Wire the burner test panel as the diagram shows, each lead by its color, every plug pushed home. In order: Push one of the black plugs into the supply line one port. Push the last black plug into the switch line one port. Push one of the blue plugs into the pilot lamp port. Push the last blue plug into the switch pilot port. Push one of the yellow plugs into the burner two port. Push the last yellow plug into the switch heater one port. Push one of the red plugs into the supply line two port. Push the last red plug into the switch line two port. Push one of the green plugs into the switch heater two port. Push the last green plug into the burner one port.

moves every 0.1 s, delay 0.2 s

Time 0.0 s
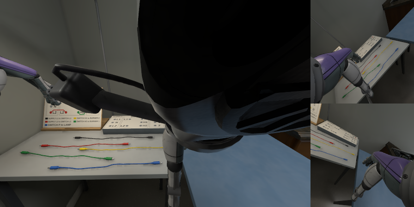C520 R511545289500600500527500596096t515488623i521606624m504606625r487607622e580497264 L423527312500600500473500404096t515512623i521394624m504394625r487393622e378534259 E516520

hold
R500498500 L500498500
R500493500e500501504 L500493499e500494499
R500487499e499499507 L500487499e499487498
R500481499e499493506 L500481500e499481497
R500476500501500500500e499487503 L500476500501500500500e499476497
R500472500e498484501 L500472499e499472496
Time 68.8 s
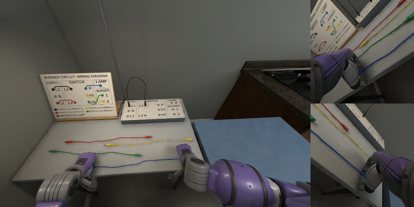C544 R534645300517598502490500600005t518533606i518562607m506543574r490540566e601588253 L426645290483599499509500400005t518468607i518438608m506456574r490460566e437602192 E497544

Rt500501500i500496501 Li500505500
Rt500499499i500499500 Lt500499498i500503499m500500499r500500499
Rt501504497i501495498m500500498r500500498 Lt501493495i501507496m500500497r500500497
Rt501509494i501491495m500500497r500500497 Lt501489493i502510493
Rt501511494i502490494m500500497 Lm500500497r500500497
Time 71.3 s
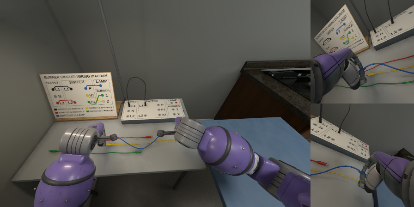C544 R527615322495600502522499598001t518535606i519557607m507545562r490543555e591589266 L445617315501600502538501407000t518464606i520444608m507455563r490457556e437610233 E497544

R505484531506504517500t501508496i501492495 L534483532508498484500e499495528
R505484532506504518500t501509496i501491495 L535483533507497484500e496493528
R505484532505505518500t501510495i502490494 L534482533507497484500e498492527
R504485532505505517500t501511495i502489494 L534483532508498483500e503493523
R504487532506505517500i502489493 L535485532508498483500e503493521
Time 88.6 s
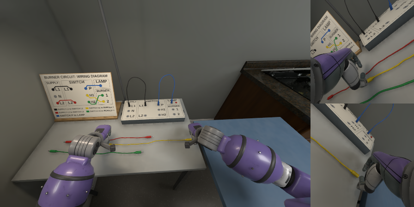C544 R552639325517599501492500600009t518530606i518565608m507543574r490540566e605583252 L437636320487599509507510401009t518471606i518436608m507457574r490460566e433609221 E497544

hold
L500500500
hold
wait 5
R493504499 L507504501499500500500
R487508499500501499500 L514509501
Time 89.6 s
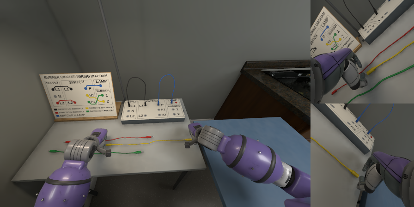C544 R552638325517599501492500600009t518530606i518565608m507543574r490540566e605583252 L433638317482598506506507400009t518471606i518436608m507457574r490460566e434609218 E497544

R487512499 L514512501e504501500
R491513500500501500500 L510513500500499500500e495499499
R496512499 L505512500e495499499
R498509499 L502510500e498499498
R500505500 L500506500
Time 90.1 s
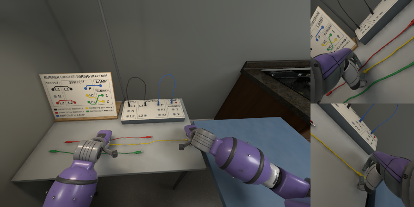C544 R547644325517598501493500600009t518530606i518565608m507543574r490540566e600588253 L438643317482598505507506400009t518471606i518436608m507457574r490460566e435609218 E497544

hold
hold
Rt500503500i500498500 Lt500497500i500503500
Rt500505500i501496501 Lt500495500i500505500
hold
Ri500496501 Li501505500
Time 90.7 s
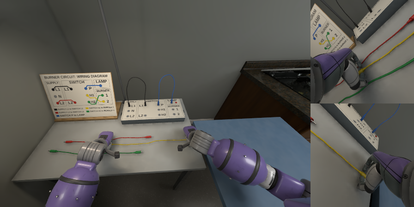C544 R547645325517598501493500600007t518531606i518563607m507543574r490540566e599589253 L439645317482598505507506400008t518470606i518437608m507457574r490460566e435609218 E497544

Ri500496501 Lt500498500i501505500
Rt500501500i500495500 Lt500498500i501505500
Rt500500499i500498499r500500499 Lt500500499i500502499
Rt501505496i501495497m500500498r500500497 Lt501494497i501507496m500500498r500500498
Rt501510493i502491494m500500497 Lt501489494i502511493m500500497r500500497
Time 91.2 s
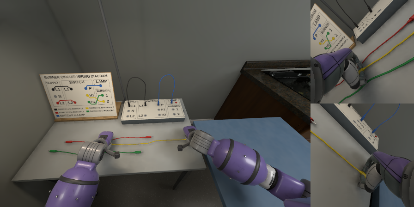C544 R547645325517598502493500600001t517534607i518558608m507543574r490540566e600589253 L439645318482598505507506400001t517466607i519443608m507457574r490460566e435609218 E497544

Rt501511494i502490495m500500497r500500497 Lt502487494i503512493m500500497
Rt501511495i502489495m500500497r500500497 Lm500500497r500500497
Rm500500497 Li503512493m500500497r500500497
Rm500500497r500500497 Lm500500497
Ri502489494m500500497r500500497 Lt501488494m500500497r500500497
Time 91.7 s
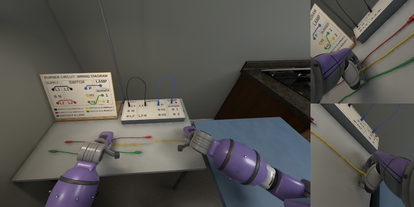C544 R547645325517598501493500600000t518536604i519557607m507543571r490540563e600589253 L438645317482598505507506400000t518465605i519444607m507457570r490460563e435609218 E497544

Rm500500497
R500500499m500500497r500501497 L501499500i503513493m500500497r500499497
R500494499e502497504 L501492500
R499484500500502500500t501509496i502490495m500501497e502496506 L502483500500498500500
R494472500500507500500t501505498i501494497r500501499e496499509 L506472501500494500500m500499498r500499498
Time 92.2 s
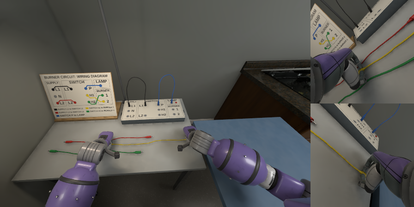C544 R547645324517598501493500600000t518536605i519557607m507543566r490541558e600588253 L439645317482598505507506400000t517465606i519444608m507457566r490459558e435609218 E497544

R489462500500511500500t501503499i501495498 L511462502500489500500e507502519
R487456501500513501500t501504499i501494497m500501499r500501499 L515457503500487499500e501501529
R486454503500514502500t501506498r500501499 L517455506500486498500e501501537
R488458509501512507500t501508496i502492495 L522459511501488493500e500498542
R491465515502510512500t501509496i502491495 L527466517503491489500e498495542
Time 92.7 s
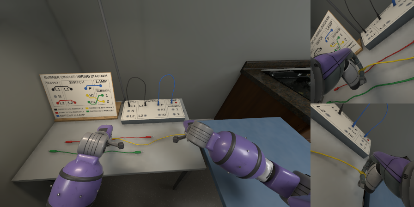C544 R542627325516599499510499599001t518535606i519557608m507545563r490542556e594590261 L444626318483598503523507403000t517465606i519444608m507456563r490458556e437610230 E497544

R494474519503507515500t501508496i502492495 L529475521504494486500e502495535
R496482521505505516500t500504499i500495497 L529482523505496484500e503494528
R497485521505504516500 L529485524506497483500e499493524
R498486521505503517500 L528486524506497483500e496493522
R498487521505503517500 L528487523506498483500e496493520
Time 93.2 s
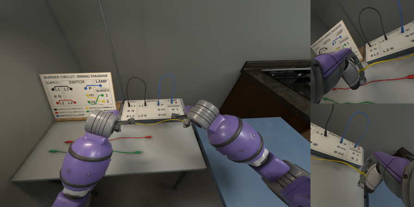C544 R537611334492600504525498597001t518535606i519557608m507545563r490543556e592590264 L460611329506599509538506408000t517465606i519444608m507456563r490458556e437607247 E497544

R498487521506504517500t501505498 L528486524506498483500e498493519
R498487521506504517500 L528486524506498483500e503494516
R498487521505504517500 L528487523506498483500e503494514
R498488520505503517500 L528489523506498483500e499493514
R498491519506503517500 L527491524507498483500e500495511
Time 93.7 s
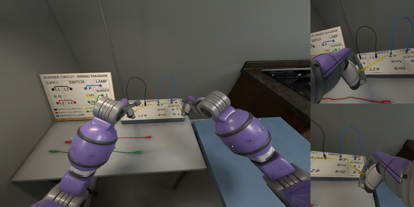C544 R535604346462591514532498595001t518535606i518557607m507545563r490543556e591591263 L476604342535592520543503410000t517465606i519444608m507456563r490458556e438603258 E497544

R498495517506504516500t501507497i502493496 L525495523507498483500e500497507
R499498515506504516500t501508496i502492495 L523499522507499483500e500499503
R499503512507503516500t500507497i501493496 L520504521508500484500e497499501
R499508509507502516500t501508496i501492495 L518507521508501484500e499501498
R499511508508503517500t501506497i501493496 L517511521508501483500e501502497
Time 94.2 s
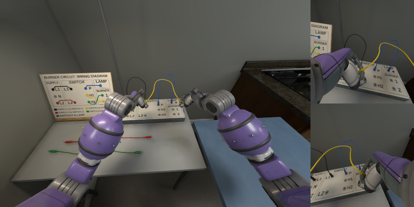C544 R533600356437573526538500593000t518535606i519557607m507545563r490543556e589595259 L491600355560573531546499411000t517465606i519444608m507456563r490458556e437601262 E497544

R500512508508503517500t500505498i501494497 L517513521509501483500e501500499
R500513507507503516500t500506497i501493496 L517514521509501484500e501499501
R499514507507503516500t500505498i501494497 L516514521509501485500e503498505
R497521507507503515500t500504498i501495497 L517521519508501486500e509499506
R495525508506502512500 L516526517506501488500e516500506
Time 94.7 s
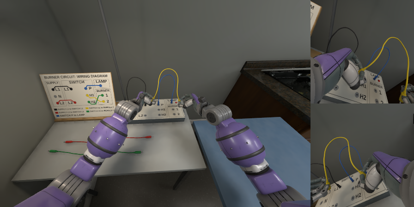C544 R532605361420547537542500591001t518535606i519557607m507545563r490543556e584600250 L501605367580547539544499410000t517465606i519444608m507456563r490458556e438601263 E497544

R493529507504502508500t500505498i501494496 L514530512504501493500
R493531505t501505498 L510532507502500497500
R493528503t501507497i502493496 L508529504
R494522503t501508496i502492495 L506524502
R497512502t501509496i502491495 L503513501
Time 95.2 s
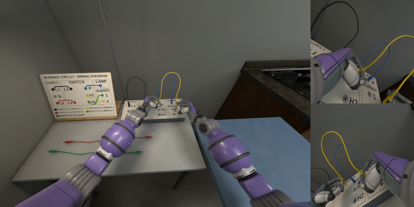C544 R529617364415531543545500589001t518535606i519557607m507545563r490543556e581602250 L509617374586531540542499409000t517465606i519444608m507456563r490458556e444600266 E497544

Rt500505498i500494496 L501505500
Rt500504499i500495497 L500500500
hold
hold
hold
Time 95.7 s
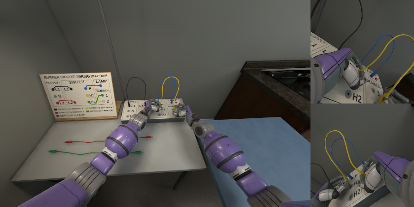C544 R528623365415531543545500589001t518535606i519557607m507545563r490543556e580602252 L510624375586531541543499410000t517465606i519444608m507456563r490458556e448600266 E497544

hold
hold
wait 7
R500501500 L500501499501500500500
R501503500 L501502498
R502504500500499500500 L501503498
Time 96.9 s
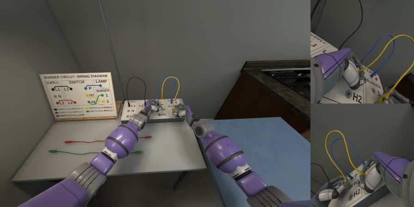C544 R528623365415531543545500589001t518535606i519557607m507545563r490543556e580602252 L510624375586531541543500410000t517465606i519444608m507456563r490458556e448600266 E497544

R501503500 L500504499
R500503500 L500505500
R500505500 L500505500
R500505500 L500504500
R500504500 L499504500
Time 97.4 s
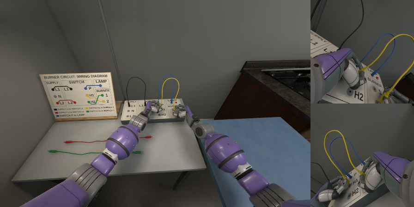C544 R528626365415531542544500590001t518535606i519557607m507545563r490543556e582601253 L510626374586531541543500410000t517465606i519444608m507456563r490458556e448601266 E497544

R501504498499500499500 L498504499499500501500
R503503497499500498500 L496504498498500503500
R503502497498500497500t500506498i501494497 L495503498498500504500
R503502498498500496500t500507497i501493496 L495503498498500504500
R501503498496500493500t501508496i502492495 L496504499496500507500
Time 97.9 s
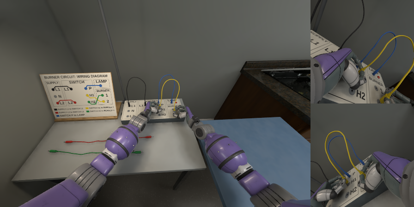C544 R529627364416533542545500590001t518535606i519557607m507545563r490543556e582601253 L510627374585533540543500410000t518465606i519444608m507456563r490458556e448601266 E497544

R501504499495500490500t501510495i502490494 L497505499495500510500
R500504499496500492500t501511494i502489493 L498505499496500508500
Rt500512494i502488493
hold
hold
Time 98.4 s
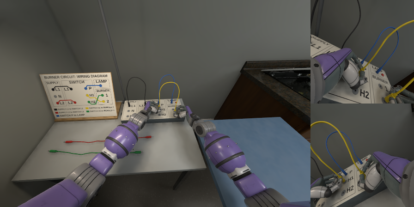C544 R529627364420545540544499590001t519535606i518557607m507545563r490543556e578603251 L508628373581545538542500409000t518465606i518444609m507456563r490458556e447600266 E497544

Ri502488492
hold
R500501500499500498500t500515491i502484489 L498502499499500502500t502483491i504517488m500499499r500499500
R501500500497500494500t501516491i501484489 L498502499497500507500t502482490i504517487
R501500500495500490500t501517490i501483488 L498502499495500511500i504518487
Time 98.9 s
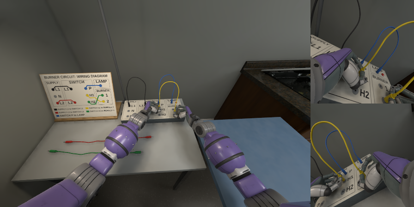C544 R529628363421546539544500590000t519536606i521557607m507545563r490543556e578603251 L508628373581546538542500409000t518465606i518444609m507455563r490458556e447600266 E497544

R500501499494500489500 L499502499494499512500
R500502498495500490500 L499503499495499510500
R500503498497500494500 L498505498497500506500
R500505497 L498507498e496499502
R500507497 L499508497
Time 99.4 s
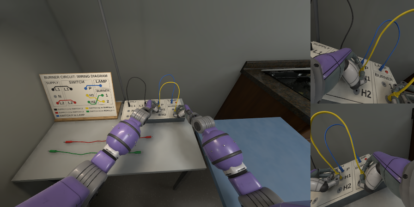C544 R530628363429561536544499590001t518536606i519557608m507545563r490543556e575604252 L508628373572560535543501410001t518465606i519444609m507455562r490457556e448599268 E497544

R499509497 L499509497
R499510497 L499511497
R499511496 L499512497
R499512496 L499513497
R499512497 L499515497
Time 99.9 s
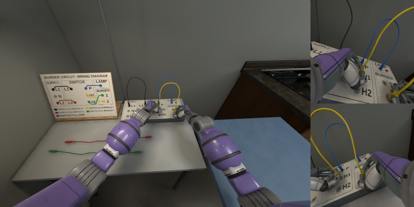C544 R530629363429561536544499590000t519536605i519558608m507545563r490543556e574604252 L509629373572560535542502409000t519465606i519444609m507455562r490457556e448599268 E497544

R500512497t500515493i504481487 L498515497497500502500
R500512496
Rt500516491i503482488 L499511497
L499511497498499501500
hold
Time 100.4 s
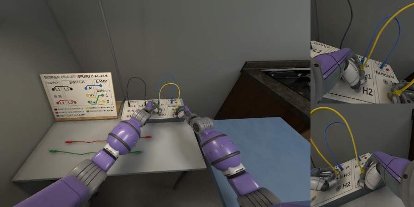C544 R529631363429561536544498590000t520538604i518558608m507545563r490543556e574605252 L509631373572561534542501409000t519464605i519443609m507455562r490457556e448599269 E497544

hold
hold
R500508497496501497500
R500506497495501495500
R500507498496500496500
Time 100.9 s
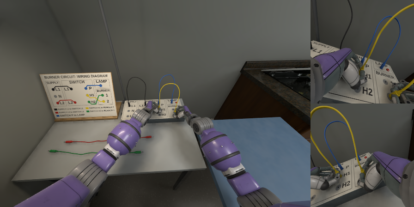C544 R529631363430562536544498590000t520538604i519558608m507545563r490543556e574604252 L509631373571561534542501409000t519464605i519443609m507455562r490457556e449599269 E497544

R500508498
R500509497
R500509497
hold
hold
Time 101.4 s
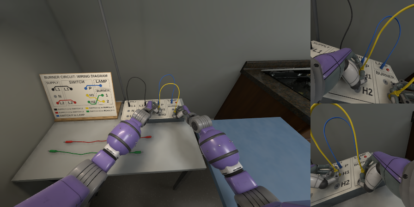C544 R529631363434567534544499590000t520538604i519559608m507545563r490543555e573605253 L509630373571561534542501409000t519464605i519443609m507455562r490457556e449599268 E497544

R500505498 L499506498
R500501499 L500502499
R500498499 L500499499
R500497499 L500497499
R500497499
hold
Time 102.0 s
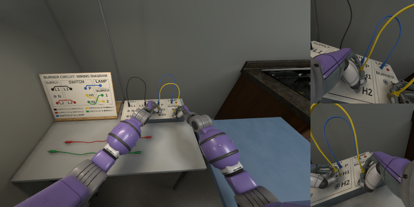C544 R529631362434567533544500590000t519538604i519558609m507545563r490543555e573605252 L509630372571562533543500410000t518464606i519443609m507455562r490457556e448599268 E497544

hold
R501502499t501511494i502485491 L499502499t502487493i503515491
R501505499t500504498i500495497 L499505499t501495498i501505497
Rt500499500i500501500 L499506498t500501500i500499500
R500504499i500501500 L499505499i500499500
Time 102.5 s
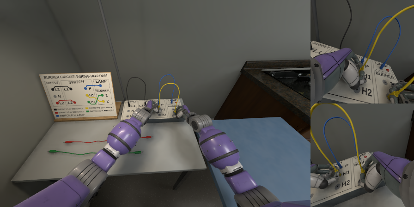C544 R529631363433567533544500590000t519538604i519558609m507545563r490543555e573605253 L509630373571562534543500410000t517464606i518443609m507455562r490457556e448599268 E497544

R500502499t500498501i501501500 L500503499t500503501i500499500
R500499499t500497501i500502500 L500500499t500503500i500498499
Rt499494501i499505499m500499502r500499502 Lt500506500i500493499m500501502r500501502
Rt499494502m500499506r500499505 Li499493498m500501506r500501505
Rt499496501r500499505 Lt500502500i499496499r500503506
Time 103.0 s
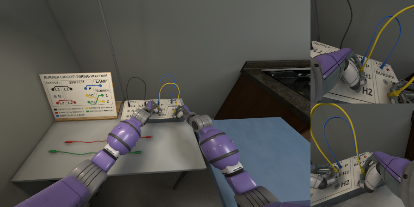C544 R529631362434567533544500590005t519534605i519563609m507545563r490543556e573605253 L508630372571562534543500410006t518468606i518439609m507455563r490457556e448599268 E497544

Ri499500499m500500506r500499505 Lm500500506r500502506
Ri499499500m499500506r500499505 Li500501500m499500506r500501505
Rr500499505 Lr500500504
Rm500500503 Li500501500m500501504
R500502500m500500502 L500502500m500500502
